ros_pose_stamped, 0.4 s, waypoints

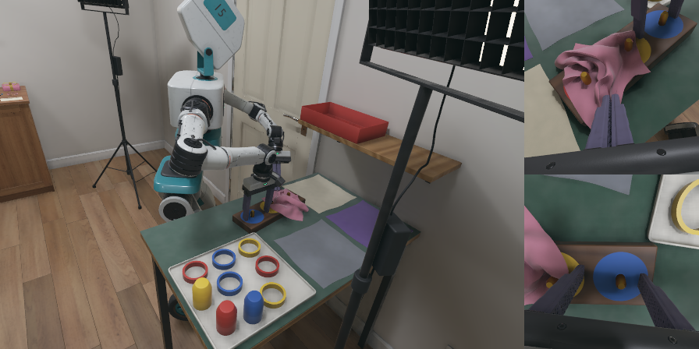R 276 -352 43, -4 8 -100, -86 -51 0, 89. L 383 -174 46, 2 -65 -76, -100 -6 2, 2. Base. Camera 150 -1280 723, 13 87 -48, 99 -10 8
right_pose: {position: {x: 0.2765, y: -0.3522, z: 0.0428}, orientation: {x: -0.869, y: 0.493, z: 0.038, w: 0.022}}
right_gripper: {position: 0.0886}
left_pose: {position: {x: 0.3833, y: -0.1735, z: 0.0461}, orientation: {x: 0.684, y: -0.642, z: 0.244, w: 0.245}}
left_gripper: {position: 0.0019}
base: {forward: 0.0000, left: 0.0000, turn_left: 0.000}

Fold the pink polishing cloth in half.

right_pose: {position: {x: 0.2731, y: -0.3561, z: 0.0278}, orientation: {x: -0.868, y: 0.494, z: 0.041, w: 0.024}}
right_gripper: {position: 0.0900}
left_pose: {position: {x: 0.3975, y: -0.1524, z: 0.0364}, orientation: {x: 0.689, y: -0.651, z: 0.229, w: 0.222}}
left_gripper: {position: 0.0000}
base: {forward: 0.0001, left: 0.0001, turn_left: 0.000}
